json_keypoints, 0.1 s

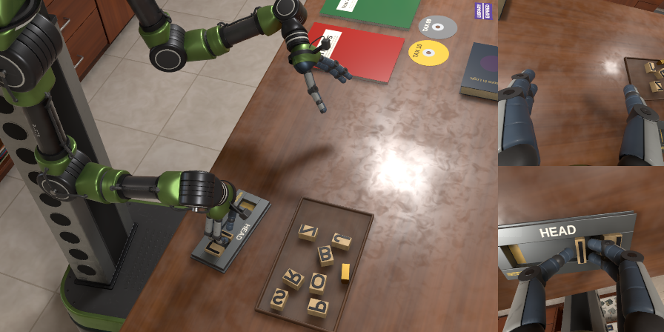R 411 -200 36, 0 -7 -100, -31 -95 6, 21, tips 0 -20 145, 12 18 146, -12 18 146. L 620 188 165, 67 -28 -68, -27 -96 13, 126, tips 0 75 145, 12 -74 147, -12 -74 147. Base. Camera 783 -1061 1359, -21 62 -76, 97 22 -9
{"right": {"points": [411.1, -191.6, 155.8, 417.1, -180.4, 34.7, 404.5, -218.9, 37.3], "thumb": [0.0, -19.6, 145.0], "index": [11.5, 18.3, 146.3], "middle": [-11.5, 18.1, 146.1]}, "left": {"points": [539.7, 221.3, 247.3, 601.0, 117.9, 174.6, 640.0, 257.4, 155.7], "thumb": [0.0, 75.2, 145.4], "index": [11.5, -74.1, 146.5], "middle": [-11.5, -74.1, 146.5]}, "base": [0.0, 0.0, 0.000]}

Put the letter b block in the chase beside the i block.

{"right": {"points": [406.0, -193.4, 176.3, 424.7, -179.1, 56.7, 417.5, -221.4, 58.2], "thumb": [0.0, -21.2, 145.0], "index": [11.5, 20.2, 146.3], "middle": [-11.5, 20.0, 146.1]}, "left": {"points": [539.7, 221.3, 247.3, 601.0, 117.9, 174.7, 639.9, 257.4, 155.7]}}
